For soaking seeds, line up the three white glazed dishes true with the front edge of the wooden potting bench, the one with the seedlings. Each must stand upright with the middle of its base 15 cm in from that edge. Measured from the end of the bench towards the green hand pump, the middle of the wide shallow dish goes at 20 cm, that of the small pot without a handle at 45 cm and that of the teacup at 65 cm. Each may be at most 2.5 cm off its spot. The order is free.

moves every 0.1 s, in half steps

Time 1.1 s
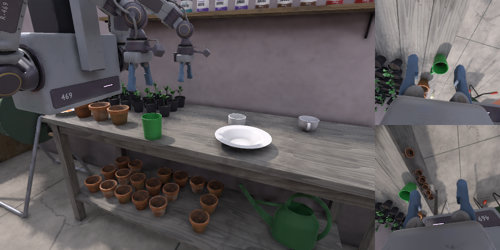C522 R463541408500600500458500409072e421468366 L496547473500600500457500409072e444463453

hold
B501500502
B502501507
B504502514
B506503521
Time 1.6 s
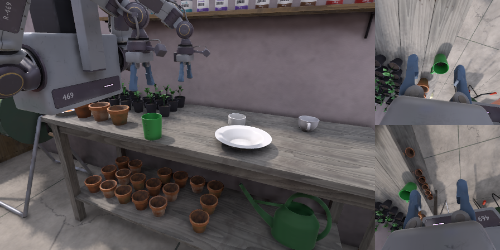C522 R464541409500600500460500408072e423468367 L496547475500600500459500409072e444463454

B509504528
B511505534
B512505540
B513506547
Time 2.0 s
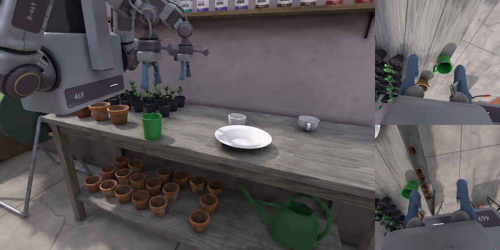C522 R471541415500600500469500405072e434468369 L496547484500600500469500405072e446463458

B515507552
B517509557
B519509562
B520510567
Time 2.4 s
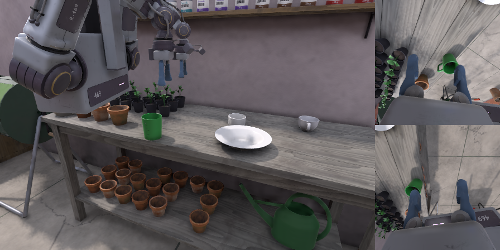C522 R480541428499600500486500401072e452468376 L492547500500600500486500401072e448463465

B521510571
B522511574
B523511577
B523512579
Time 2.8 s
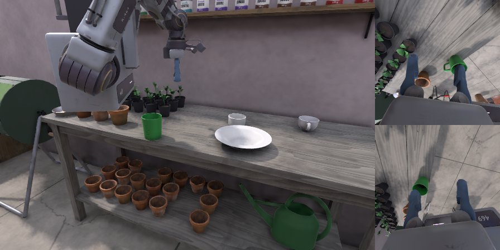C522 R489541446499600500509500400072e474468389 L485547519501600500509500400072e450463475

B524512581
B524512582
B524513583
B524513583
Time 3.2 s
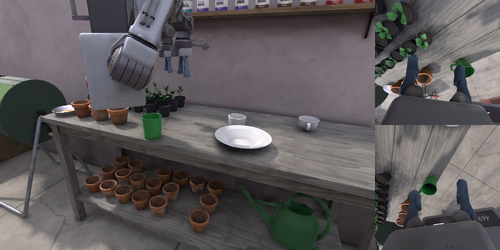C522 R494541468500600500534500406072e493468410 L471547538501600500534500406072e448463487

B524512582
B524512581
B524512579
B523511577
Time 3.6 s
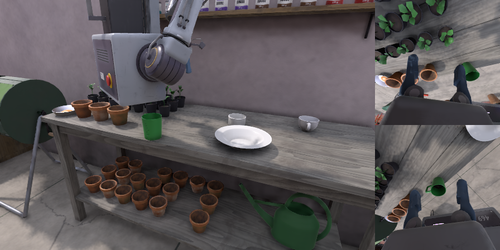C522 R493541491500600500556500417072e507468434 L453547552501600500556500417072e444463497

B522511574
B521511571
B520510567
B518509562
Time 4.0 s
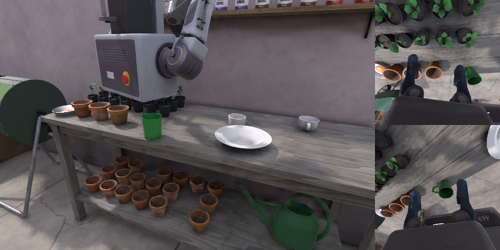C522 R487541510500600500573500432072e513468457 L435547562500600500573500431072e438463505

B517508557
B516507552
B514506547
B512506541
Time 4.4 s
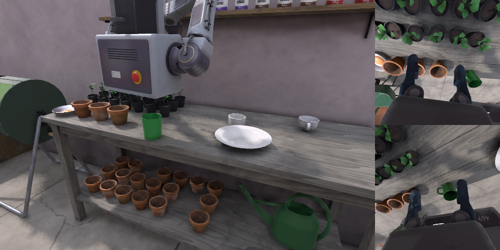C522 R481541523500600500583500444072e515468475 L421547565500600500583500444072e433463510

B510505535
B508504528
B506503521
B505502514
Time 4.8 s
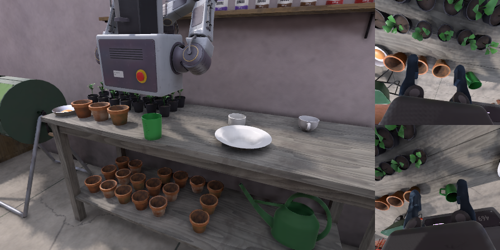C522 R476541530500600499588500452072e514468485 L413547566500600500588500452072e429463513

B503501508
hold
hold
hold
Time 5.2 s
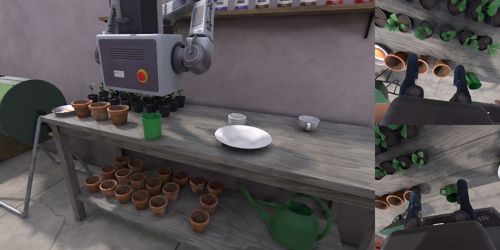C522 R475541531500600499589500453072e514468487 L411547566500600500588500453072e429463513

hold
R521508493497504494460
R544518483494508487460
R571534473489514479460
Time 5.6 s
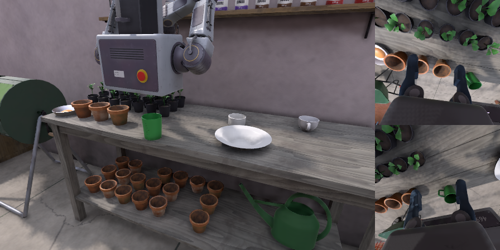C522 R479543529504600498587496451065e515468486 L411547566500600500588500453072e429463513

R588546464484520472460
R597556461479524469464
R599562459476524465500
R597566459475524465500
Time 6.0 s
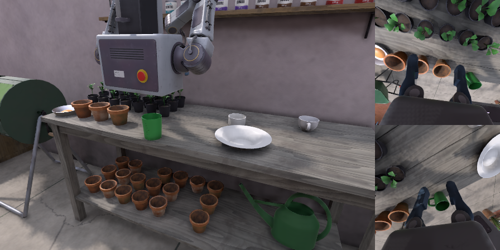C522 R494552523519597485578476443030e515469487 L411547566500600500588500453072e429463513

R593568458475524465500
R589570458473524466500
R585572459471526468500
R582574457471526468500
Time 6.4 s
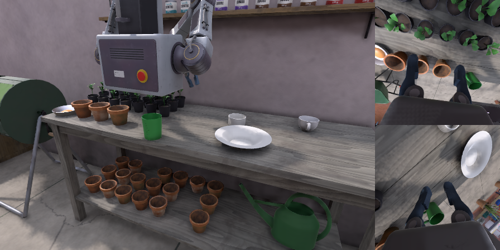C522 R508563516532589467563454438025e513474494 L411547566500600500588500453072e429463513

R579574458469524470500
R576576454469524470500
R574576452467524471500
R573578448468524473500e504588564
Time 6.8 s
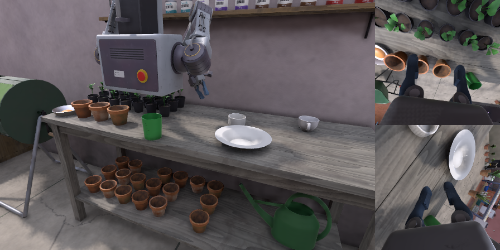C522 R521576509539575447546434441025e512484505 L411547566500600500588500453072e429463513

R570578443468524475500e521602561
R569578435466524477500e530608554
R566574427466524477500e527612546
R556564429469520480500
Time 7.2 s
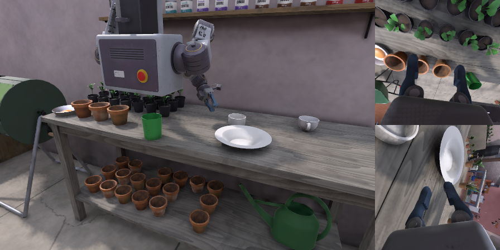C522 R532588499539558429529419450025e516500514 L411547566500600500588500453072e429463513

R545552435473516484500
R527532453
R514516476
R507506491498502498500
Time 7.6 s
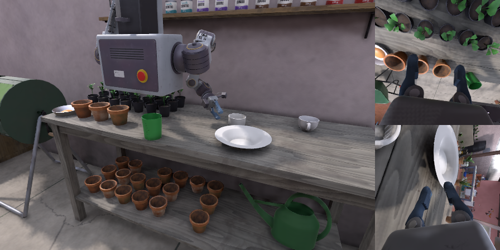C522 R536593491538549422522413456025e518510517 L411547566500600500588500453072e429463513

hold
hold
hold
R506514483
R513526466
